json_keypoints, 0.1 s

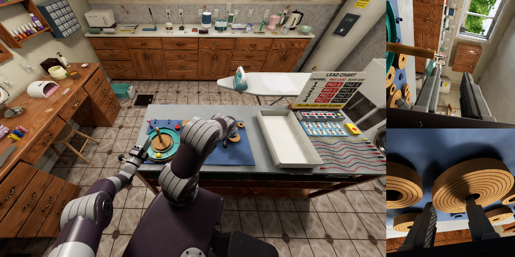R 40 -661 49, 51 -35 -79, 64 76 8, 44. L 341 -369 228, 7 -100 0, 0 0 100, 31. Base. Head -69 52. Camera -33 -74 850, 22 -57 -79, -93 -36 0
{"right": {"points": [-20.3, -619.8, 144.1, 20.0, -685.6, 46.8, 61.0, -637.1, 51.8]}, "left": {"points": [333.3, -249.0, 228.7, 341.5, -368.7, 254.0, 341.3, -368.6, 202.9]}, "base": [0.0, 0.0, 0.000], "head": [-1.207, 0.908]}

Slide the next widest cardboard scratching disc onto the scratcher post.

{"right": {"points": [-20.0, -619.6, 149.4, 21.0, -684.6, 52.2, 60.5, -637.8, 57.1]}, "left": {"points": [333.3, -249.0, 228.7, 341.5, -368.7, 254.0, 341.3, -368.7, 202.9]}, "head": [-1.205, 0.908]}
